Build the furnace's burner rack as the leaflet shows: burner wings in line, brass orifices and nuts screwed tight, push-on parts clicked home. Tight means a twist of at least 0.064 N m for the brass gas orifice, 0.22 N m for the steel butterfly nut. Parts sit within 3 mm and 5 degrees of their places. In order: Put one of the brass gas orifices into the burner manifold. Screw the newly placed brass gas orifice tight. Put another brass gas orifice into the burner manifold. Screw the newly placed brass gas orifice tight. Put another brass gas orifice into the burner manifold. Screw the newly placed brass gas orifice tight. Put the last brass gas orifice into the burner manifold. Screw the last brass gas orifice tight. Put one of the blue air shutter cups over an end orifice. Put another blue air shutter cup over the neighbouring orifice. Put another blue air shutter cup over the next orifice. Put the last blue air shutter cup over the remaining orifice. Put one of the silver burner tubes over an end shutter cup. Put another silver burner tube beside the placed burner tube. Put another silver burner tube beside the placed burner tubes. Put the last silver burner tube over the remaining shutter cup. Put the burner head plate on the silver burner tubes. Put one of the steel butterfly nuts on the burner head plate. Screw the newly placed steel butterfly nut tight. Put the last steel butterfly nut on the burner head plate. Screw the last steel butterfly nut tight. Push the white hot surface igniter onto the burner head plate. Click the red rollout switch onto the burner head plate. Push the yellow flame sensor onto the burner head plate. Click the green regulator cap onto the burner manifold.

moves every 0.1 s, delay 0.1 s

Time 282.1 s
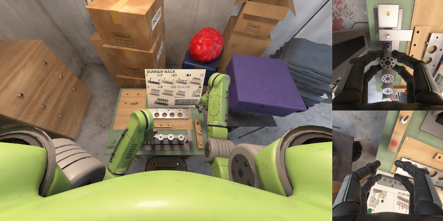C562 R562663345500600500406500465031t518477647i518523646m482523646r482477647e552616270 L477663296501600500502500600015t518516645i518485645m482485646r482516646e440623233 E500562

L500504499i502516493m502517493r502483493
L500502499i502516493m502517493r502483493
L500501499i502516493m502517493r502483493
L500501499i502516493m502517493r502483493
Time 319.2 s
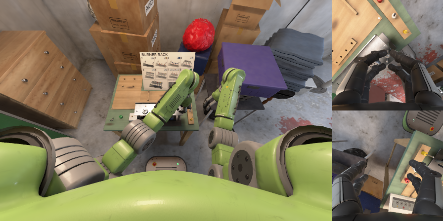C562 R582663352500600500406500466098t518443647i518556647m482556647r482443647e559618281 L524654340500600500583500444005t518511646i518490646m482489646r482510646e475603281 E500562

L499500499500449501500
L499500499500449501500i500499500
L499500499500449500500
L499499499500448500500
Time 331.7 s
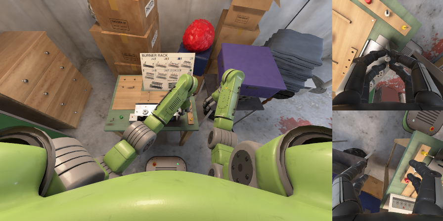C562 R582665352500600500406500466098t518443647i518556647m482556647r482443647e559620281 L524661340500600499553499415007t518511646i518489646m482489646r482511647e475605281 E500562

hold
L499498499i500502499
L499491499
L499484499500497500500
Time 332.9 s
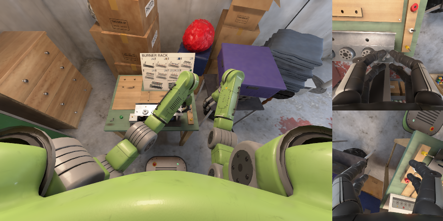C562 R582665352500600500406500466098t518443647i518556647m482556647r482443647e559620281 L524656340500600499598500520007t518511646i518489646m482489646r482511646e476610282 E500562

L499499499500449500500
L499500499500449501500
L499500499500448501500
L500499499500449500500
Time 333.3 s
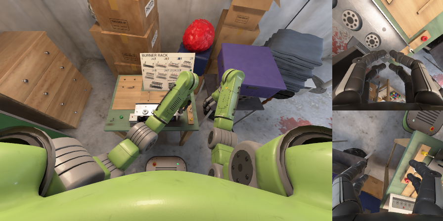C562 R582664352500600500406500465098t518443647i518556647m482556647r482443647e559620281 L524656340500600499555501584007t518511646i518489646m482489646r482511646e476613282 E500562

L500499499500449500500
L499499499500448500500
L498500499500448501500e501505501
L498501499500451501500
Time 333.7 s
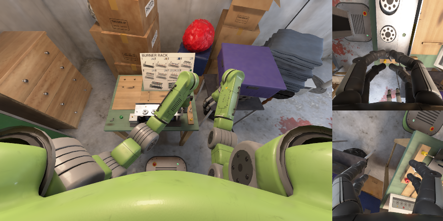C562 R581664352500600500406500466098t518443647i518556647m482556647r482443647e559620281 L524656340500600500480501598007t518511646i518489646m482489646r482511646e477616283 E500562

L499508498500463500500
L499514499500480500500
L499511499500511500500
L499503500500540499500
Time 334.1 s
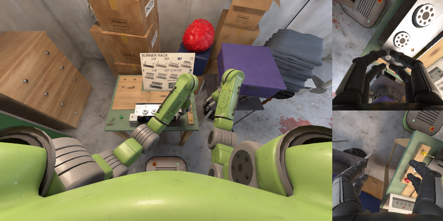C562 R582664352500600500406500466098t518443647i518556647m482556647r482443647e559620281 L524661340500600499441500581007t518511646i518489646m482489646r482511646e477620283 E500562

L499500499500553499500i500500501
L499500498501554500500
L499500498501554500500
L499499499500554499500
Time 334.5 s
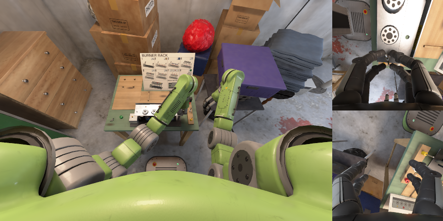C562 R582664352500600500406500466098t518443647i518556647m482556647r482443647e559620281 L524661340500600500514500599008t518511646i518487647m482489646r482513647e476616282 E500562

L499500499500554499500
L499500499500554500500i500503499
L499499499500554500500r500498500
L499499499500554499500
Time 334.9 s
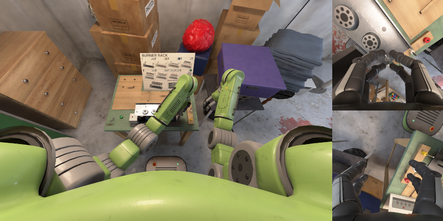C562 R582664352500600500406500466098t518443647i518556647m482556647r482443647e559620281 L524661340500600499582501557009t518511646i518487647m482489646r482513647e476613282 E500562

L499499499500554499500i500504498r500497499
L499500499500554500500r500497499
L499500499501554500500i500504498
L499499499500554499500
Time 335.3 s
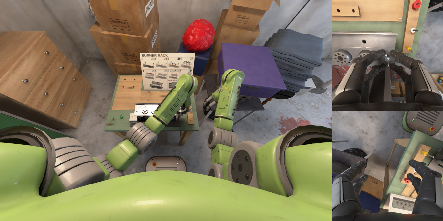C562 R582664352500600500406500466098t518443647i518556647m482556647r482443647e559620281 L524661340499600499598500478008t518511646i518488647m482489646r482512647e475609281 E500562

L499499499500554499500
L499499499500550499500i500504499
Re500501501 L499499499500531500500e500489500
hold
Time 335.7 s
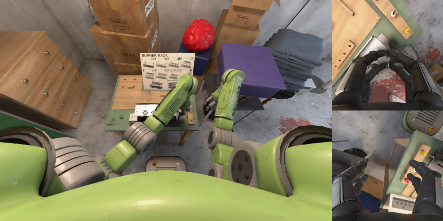C562 R582665352500600500406500465098t518443647i518556647m482556647r482443647e559620281 L524661340500600499557499418007t518511646i518488647m482489646r482512647e475605281 E500562

hold
hold
hold
hold
L499498499
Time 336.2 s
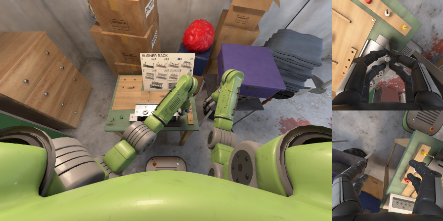C562 R582665352500600500406500466098t518443647i518556647m482556647r482443647e559621281 L524662340500600499554500416006t518511646i518489647m482489646r482511647e475605281 E500562

L499491499i500502499
L499485499500497500500
L499489499500479500500
L499496499500459500500i500499500r500501500
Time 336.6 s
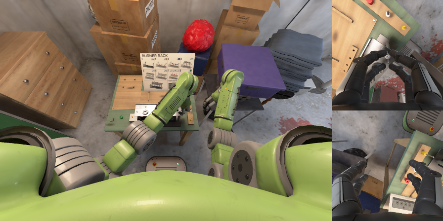C562 R582665352500600500406500466098t518443647i518556647m482556647r482443647e559621281 L524658340500600499564500423005t518511646i518491646m482489646r482510646e475604281 E500562

L499499499500449500500i500498501
L499499499500448500500
L499499499500449500500
L499499499500449501500
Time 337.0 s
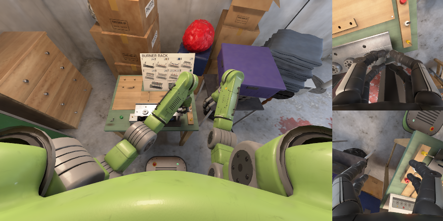C562 R582665352500600500406500466098t518443647i518556647m482556647r482443647e559621281 L524658340500600499600500491007t518511646i518489647m482489646r482511646e475608281 E500562

L499500499500448501500
L500500499501448500500
L499499499501448500500
L499499499500449500500
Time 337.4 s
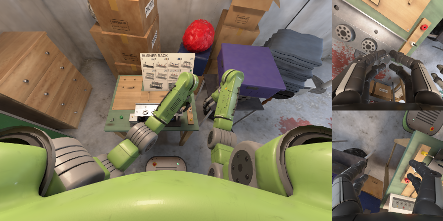C562 R582665352500600500406500466098t518443647i518556647m482556647r482443647e559621281 L524658340500600500577500564007t518511646i518489647m482489646r482511646e476612282 E500562

L499499499500449500500
L499500499500448500500
L499500499500448500500
L499499499500448500500
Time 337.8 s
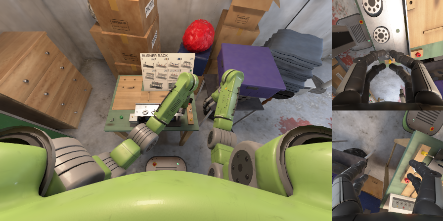C562 R582665352500600500406500466098t518443647i518556647m482556647r482443647e559621281 L524658340500600500508500600007t518511646i518489647m482489646r482511646e477616282 E500562

L499499499499449500500
L499501499499451500500
Re500501501 L499508499500463501500e500504500
L499514499500480500500
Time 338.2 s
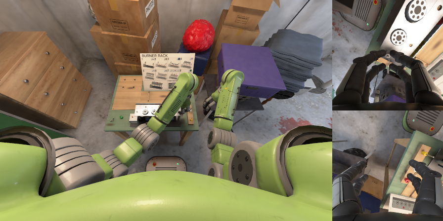C562 R582665352500600500406500466098t518443647i518556647m482556647r482443647e559621281 L524659340500600500443500582007t518511646i518489647m482489646r482511646e477619283 E500562

L499511499500511500500
L499504499500539500500
L499499499500552499500
L499499499500555499500
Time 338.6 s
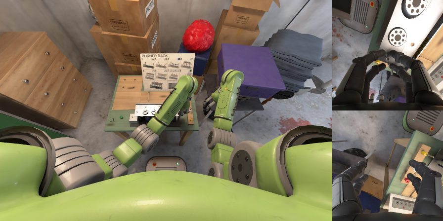C562 R581665352500600500406500466098t518443647i518556647m482556647r482443647e559621281 L524662340500600499483501599009t518511646i518487647m482489646r482513647e476619282 E500562

L499500499501554500500
L499499499501554500500r500498500
L499499499500554499500i500503499
L498500499500554499500
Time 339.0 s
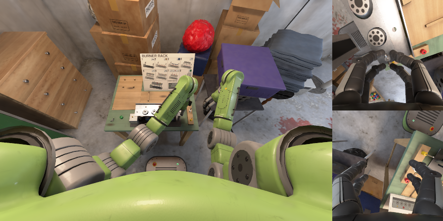C562 R582665352500600500406500466098t518443647i518556647m482556647r482443647e559621281 L524662340500600499561501580009t518511646i518486647m482489646r482513647e476615282 E500562

L499500499500554500500i500504498
L499499499500554500500r500498499
L499499499500554499500i500504499r500497499
L499499499500554499500i500504499
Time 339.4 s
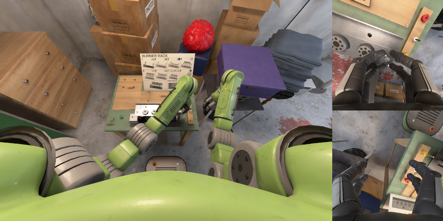C562 R582665352500600500406500466098t518443647i518556647m482556647r482443647e559621281 L524663340500600499600500510008t518511646i518487647m482489646r482512647e475612281 E500562

L499499499500554499500i500504499
L499499499500554499500i500504498
L499499499501554500500
L499499499501550500500
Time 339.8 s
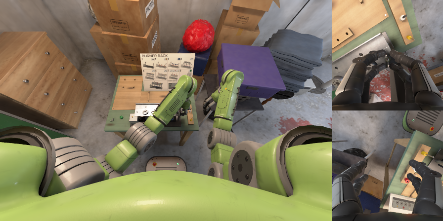C562 R582665352500600500406500466098t518443647i518556647m482556647r482443647e559621281 L524663340500600500575500433007t518511646i518489646m482489646r482512647e475608280 E500562

L500499499500531500500i500504499r500498498
L499499499500511500500
L499499499500502499500
Li500503499
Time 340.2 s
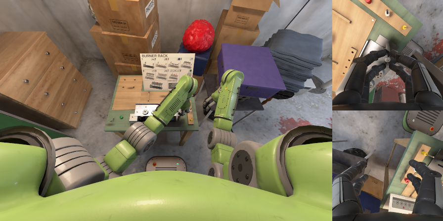C562 R582665352500600500406500466098t518443647i518556647m482556647r482443647e559621281 L524663340500600500553500415006t518511646i518489646m482489646r482511646e475607280 E500562

Lr500498500
hold
hold
Li500502499r500499500
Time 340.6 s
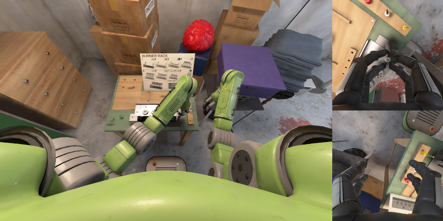C562 R582665352500600500406500466098t518443647i518556647m482556647r482443647e559621281 L524663340500600500553500415006t518511646i518490646m482489646r482511646e475607280 E500562

L499497499
L499490499i500501499
L499483499500496500500i500501500
L499488499500478500500
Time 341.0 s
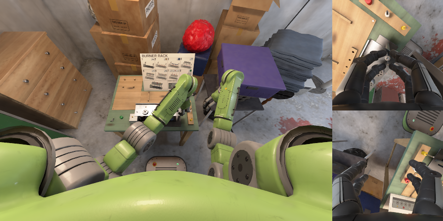C562 R582665352500600500406500466098t518443647i518556647m482556647r482443647e559621281 L524659340500600500555500417005t518511646i518490646m482489646r482510646e475605280 E500562

Re500501501 L499496499500460501500i500499501r500501500e501500502
L499499499500451501500
L499499499500449500500i500499500
L499500499500448500500i500499500
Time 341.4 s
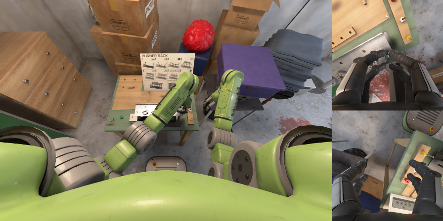C562 R582665352500600500406500466098t518443647i518556647m482556647r482443647e559622281 L524658340500600500596500471006t518511646i518489647m482489646r482511646e475607281 E500562

L499499499500449500500
L499499499500449500500
L499500499500449500500
L499500499500449500500
